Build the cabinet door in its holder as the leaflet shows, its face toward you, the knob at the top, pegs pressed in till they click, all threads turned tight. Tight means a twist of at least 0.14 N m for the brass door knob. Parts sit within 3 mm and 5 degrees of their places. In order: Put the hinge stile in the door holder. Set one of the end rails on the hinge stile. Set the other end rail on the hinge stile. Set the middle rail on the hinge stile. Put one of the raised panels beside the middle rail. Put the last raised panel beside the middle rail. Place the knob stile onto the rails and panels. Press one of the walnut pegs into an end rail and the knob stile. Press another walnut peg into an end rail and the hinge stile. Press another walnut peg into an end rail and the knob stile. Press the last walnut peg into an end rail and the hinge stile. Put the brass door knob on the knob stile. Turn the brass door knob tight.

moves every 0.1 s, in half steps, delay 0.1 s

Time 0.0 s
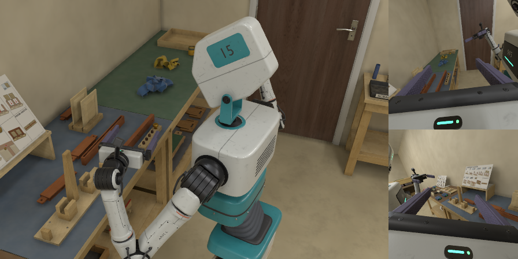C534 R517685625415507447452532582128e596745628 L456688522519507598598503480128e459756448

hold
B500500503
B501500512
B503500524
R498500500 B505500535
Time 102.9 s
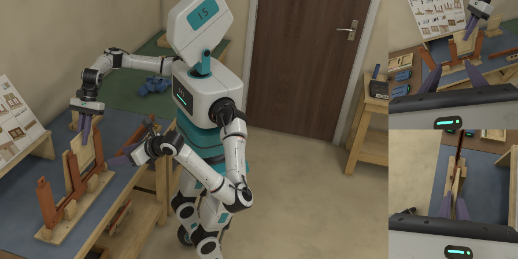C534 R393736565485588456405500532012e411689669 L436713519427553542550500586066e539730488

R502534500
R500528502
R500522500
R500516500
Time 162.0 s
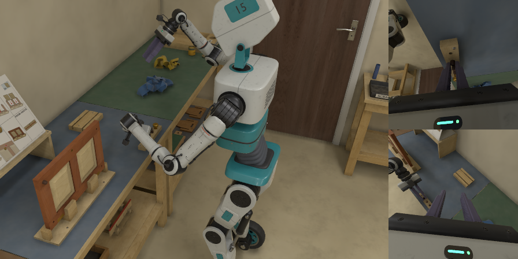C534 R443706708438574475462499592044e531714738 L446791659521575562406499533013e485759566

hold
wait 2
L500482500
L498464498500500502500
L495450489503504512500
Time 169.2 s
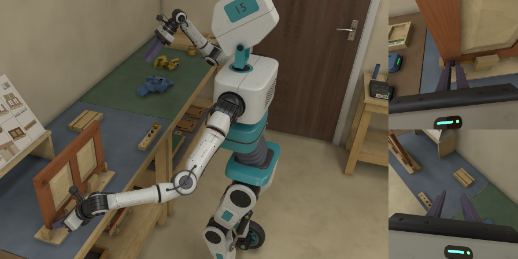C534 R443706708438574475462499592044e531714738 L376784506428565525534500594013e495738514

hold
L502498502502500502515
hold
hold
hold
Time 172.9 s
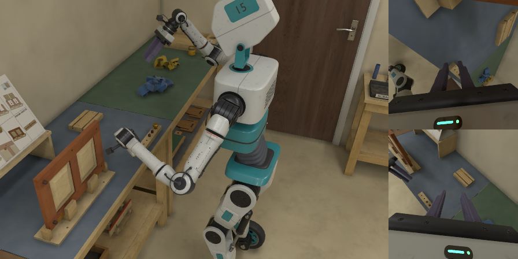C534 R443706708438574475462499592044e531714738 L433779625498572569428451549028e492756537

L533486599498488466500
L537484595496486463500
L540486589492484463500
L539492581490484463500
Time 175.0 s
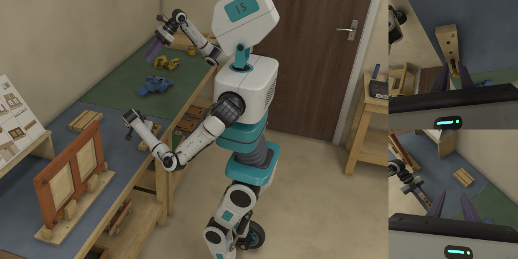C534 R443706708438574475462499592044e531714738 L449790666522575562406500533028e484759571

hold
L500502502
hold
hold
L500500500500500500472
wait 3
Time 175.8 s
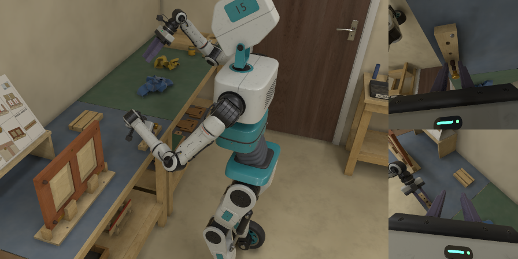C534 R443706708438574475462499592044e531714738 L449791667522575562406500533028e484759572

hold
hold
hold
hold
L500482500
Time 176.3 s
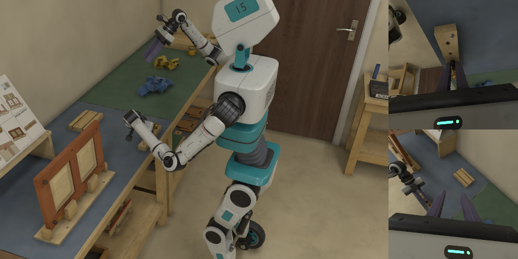C534 R443706708438574475462499592044e531714738 L449791667522575562406500533012e484759572

L500464498500500502500
L495448491501506512500
L486440482501512524500
L471442460502516536500
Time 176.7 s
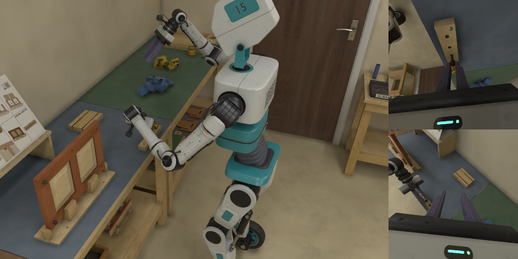C534 R443706708438574475462499592044e531714738 L449784666519576562406496535012e482757571

L457448438501520544500
L449456421499522546500
L448462411497522546500e494482431
L455464404493522545500
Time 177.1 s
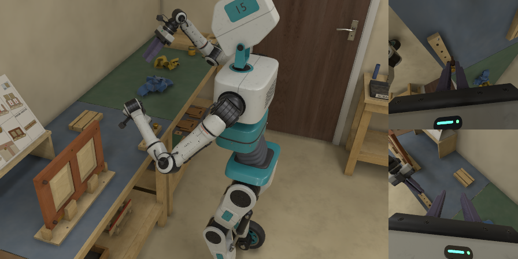C534 R443706708438574475462500592044e531714738 L440772653503579561418467547012e478753559

L463462403488522547500
L465460401486522547500
L468460399485524544500
L472458400481524544500
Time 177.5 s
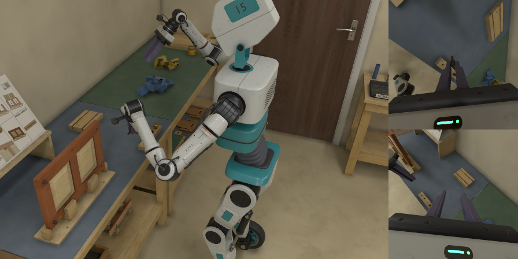C534 R443706708438574475462500592044e531714738 L431764632483581556444446562012e479747541

L476458400479522544500
L477456405477522542500
L479456409475524541500e529452429
L480454413473524541500e534452434
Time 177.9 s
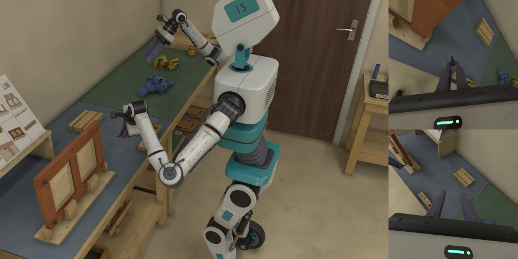C534 R443706708438574475462500592044e531714738 L425754610465581548476443579012e484737523

L481454419471522541500
L486452432467522540500
L491452444465522538500
L489456458466520534500
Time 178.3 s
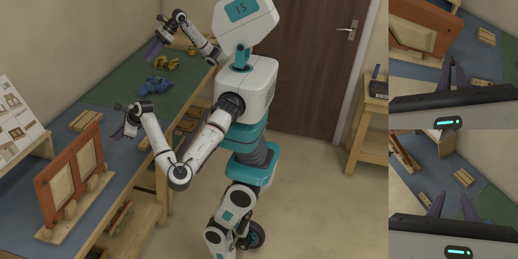C534 R443706708438574475462500592044e531714738 L421743592447576538508460591012e492726509

L481464472468518532500
L474476483470514529500
L471484492475512523500
L470492500484510516500
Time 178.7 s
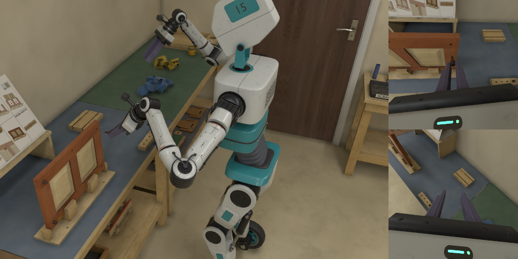C534 R443706708438574475462499592044e531714738 L418736585433569528527488595012e494717505

L473498505489506511500
L485500504
hold
L500500500500500500500
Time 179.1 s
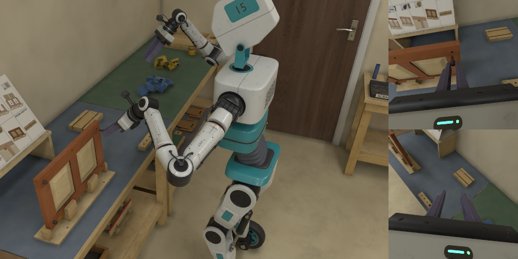C534 R443706708438574475462499592044e531714738 L412735586429566525533500595012e491718506

hold
hold
hold
L498500502
L494500503500502502500
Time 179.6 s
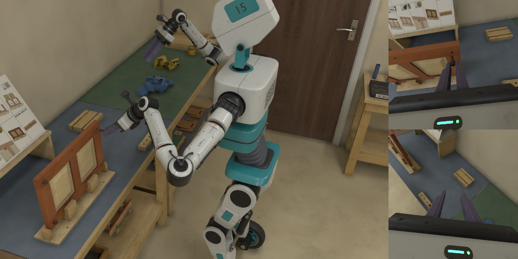C534 R443706708438574475462499592044e531714738 L412734586429566525533500595012e491718506

L489500505
L489500505
L491500505502500502500
L491500505
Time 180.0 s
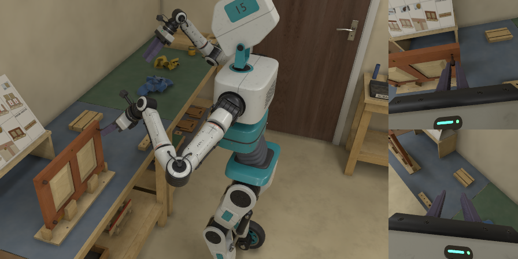C534 R443706708438574475462499592044e531714738 L410734587428565525534500594012e490719508

L492500503
L490500503
L489498505
L491500505
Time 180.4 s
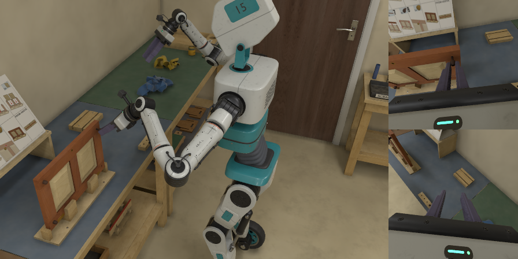C534 R443706708438574475462499592044e531714738 L408734587428564526534500594012e489721509

L492500503
L492500503
L494500503
hold
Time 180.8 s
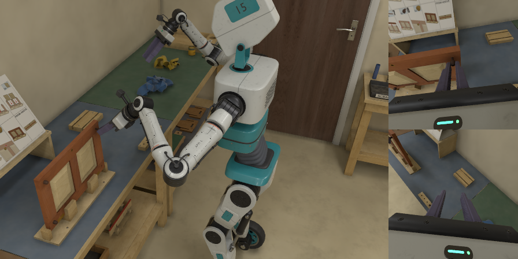C534 R443706708438574475462499592044e531714738 L407734588428565525533500594013e488722510

L496500502
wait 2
L494500503
L492500503
L489500505
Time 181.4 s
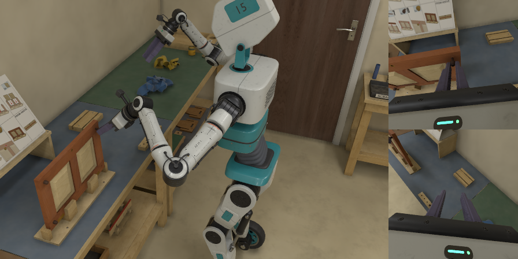C534 R443706708438574475462499592044e531714738 L406734588428565525533500594013e487723511

L489500505
L489500505
L489500505
L487500505
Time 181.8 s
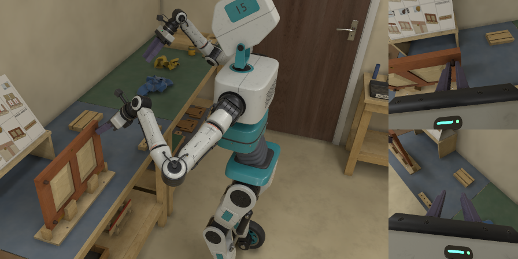C534 R443706708438574475462499592044e531714738 L405734589428565525533500594013e486723512

L485500506
L483500506
L483500506
L485500506
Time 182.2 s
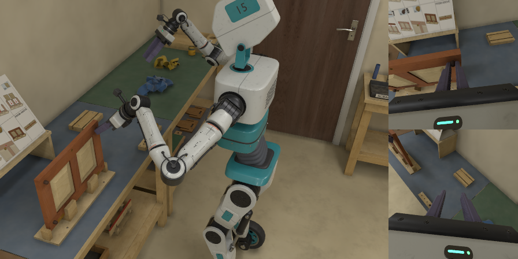C534 R443706708438574475462499592044e531714738 L404734589428565525533500594013e485724514

L487500505
L494502503
L498502502
L504500498
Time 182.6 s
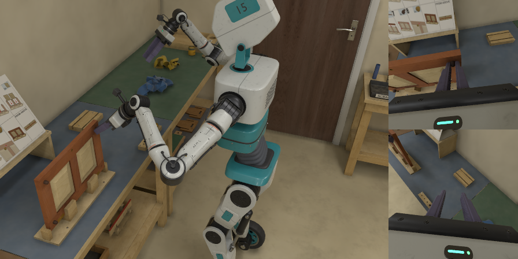C534 R443706708438574475462499592044e531714738 L403734589428565525533500594013e485724514

L508500497
L508500499
L504500500
hold
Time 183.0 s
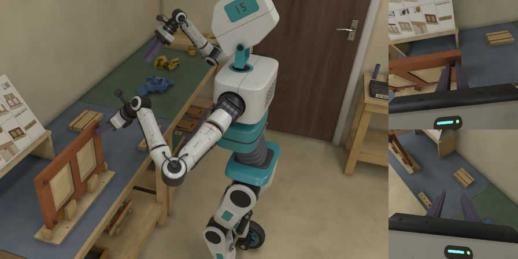C534 R443706708438574475462499592044e531714738 L405734589428564526534500594013e486723512

hold
L500500500500500500515
hold
hold
hold
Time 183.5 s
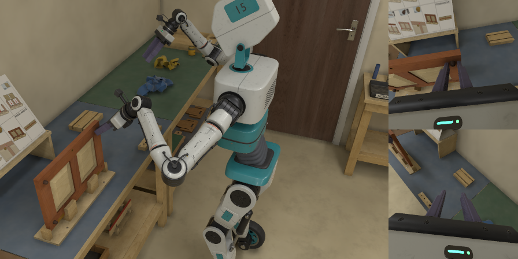C534 R443706708438574475462499592044e531714738 L405734589428564525534500594028e486723512

hold
hold
L513490495
L525478491502500498500
L536470488505498495500
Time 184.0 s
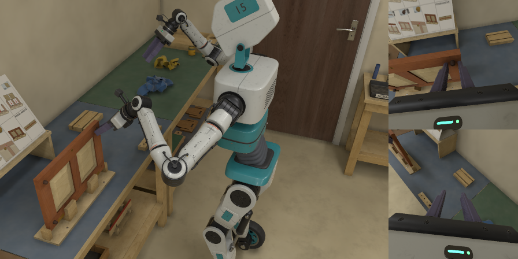C534 R443706708438574475462499592044e531714738 L406734589428564526534500594028e487723511

L542470489511494489500
L539480497522486481500
L532496506529482473500
L518516518532480468500
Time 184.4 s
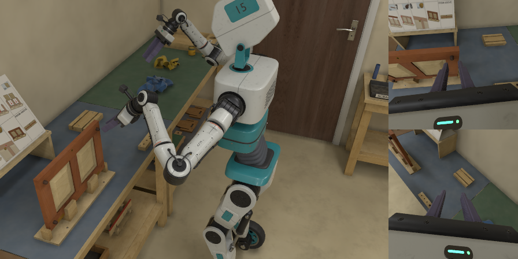C534 R443706708438574475462499592044e531714738 L415728587433568529526485595028e488719509

L509532527534478466500
L507544539532478466500
L510548550531478463500
L513548562531478463500
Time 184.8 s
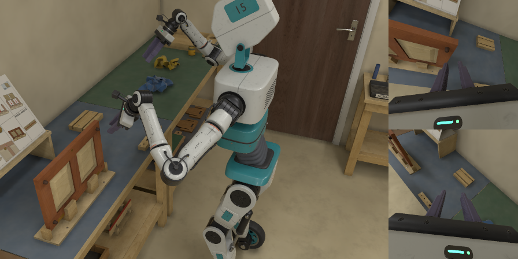C534 R443706708438574475462499592044e531714738 L417734592445575536506460591028e485724513

L518550571529478461500
L521552577527478461500
L523552581525478461500
L526552586521476458500
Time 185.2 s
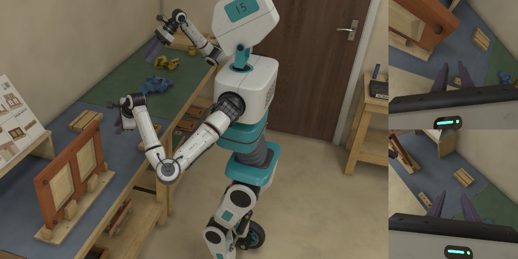C534 R443706708438574475462499592044e531714738 L421745608461580546476443579028e480734525

L528552588519478458500
L532550590519478458500
L533548591517478458500
L536546589513480457500
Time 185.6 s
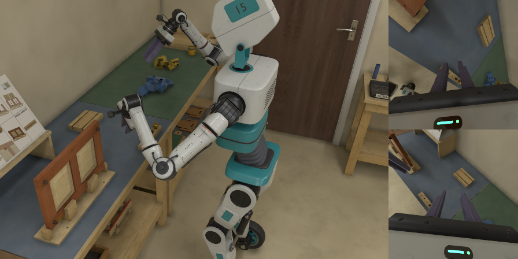C534 R443706708438574475462499592044e531714738 L428758630482582554441447561028e476745544

L538546589511480457500
L546542588511480457500
L550538587509482459500
L551536581505484458500
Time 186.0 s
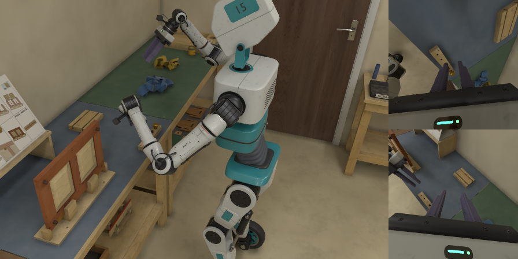C534 R443706708438574475462499592044e531714738 L436766647499581559420463548028e476750555

L550536572503484460500
L540538557500486466500e518520551
L529540542499490472500
L519534526501492478500
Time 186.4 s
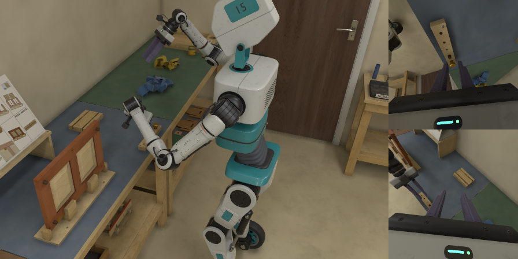C534 R443706708438574475462499592044e531714738 L446775663515577561408489537028e479754568

L510526513500494486500
L503514506
hold
L500500500500500500500
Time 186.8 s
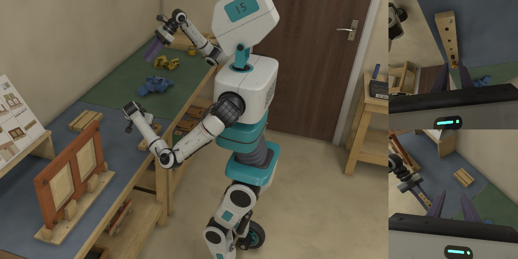C534 R443706708438574475462499592044e531714738 L449781667522575562406500533028e480756572

hold
L500500500
L501508506
L505518513
L506526519
